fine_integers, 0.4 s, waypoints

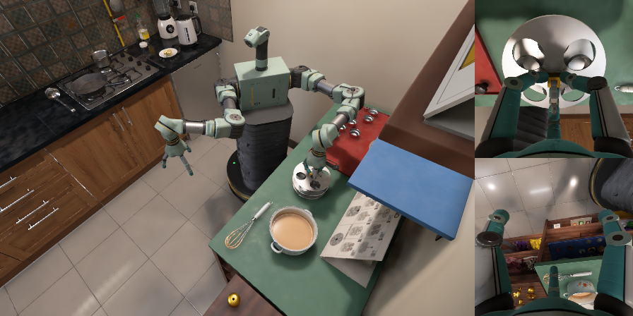R 427 -485 188, 0 0 -100, 0 100 0, 142, tips 0 -82 147, 71 41 147, -71 41 147. L 567 120 107, 1 0 -100, 93 -37 1, 20, tips 0 19 146, 16 -9 145, -14 -7 145. Base. Camera 1181 -296 1069, -63 6 -77, 18 98 -6
42667,-48527,18770,-8,-31399,-23,14210,0,-8182,14668,7069,4080,14674,-7070,4080,14674,56666,12011,10677,25987,17640,128,1970,0,1938,14567,1618,-898,14513,-1381,-739,14493,0,0,0

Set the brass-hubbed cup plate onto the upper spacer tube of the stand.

42654,-48528,18774,-6,-31400,-14,14210,0,-8180,14669,7068,4079,14675,-7068,4079,14675,56693,12013,10739,25988,17634,139,2828,0,2435,14621,2034,-1091,14560,-1793,-988,14537,0,4,2
